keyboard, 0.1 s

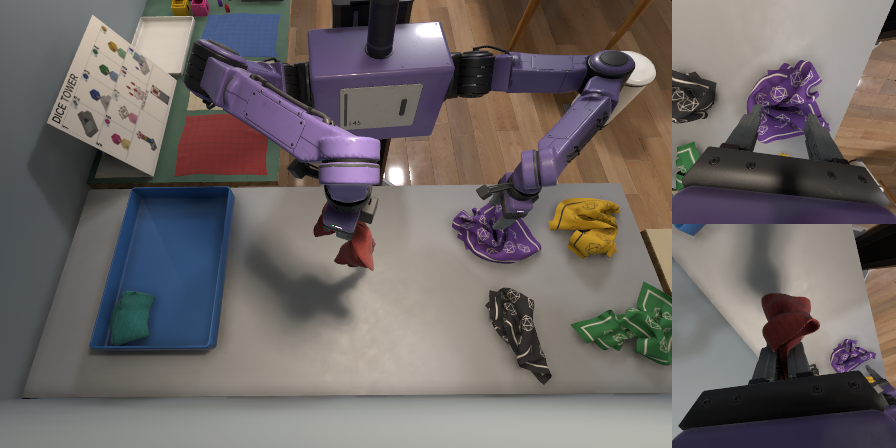R 12 594 265, 0 100 0, 33 0 95, 15. L 407 825 408, 0 100 0, 5 0 100, 61. Base. Camera 1757, -1 91 42, 100 1 0

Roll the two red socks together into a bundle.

R> d21 r2 w2 q3 x3
